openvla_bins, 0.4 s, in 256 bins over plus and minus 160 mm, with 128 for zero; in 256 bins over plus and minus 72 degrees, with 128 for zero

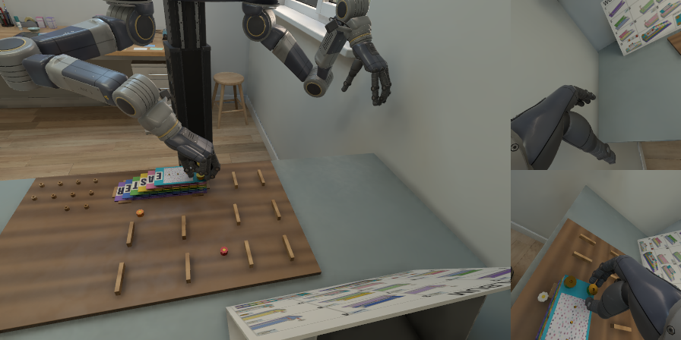R -145 9 680, -8 78 61, 100 5 7, 26, tips 15 26 124, 24 67 126, 7 68 125, -9 40 66, -22 39 59. L 309 -223 774, -5 80 59, -56 -52 65, 96, tips 15 12 123, 21 -106 124, 4 -106 125, -13 -107 122, -28 -104 102. Base. Camera 1311, 8 -78 -62

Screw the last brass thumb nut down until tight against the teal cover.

128 128 127 132 86 95 60 128 130 128 128 125 128 128 126 128 128 128 128 128 128 128 128 128 128 128 128 128 255 128 128 128 128 128 128 128 128 128 128 128 128 128 128 128 128 128 128
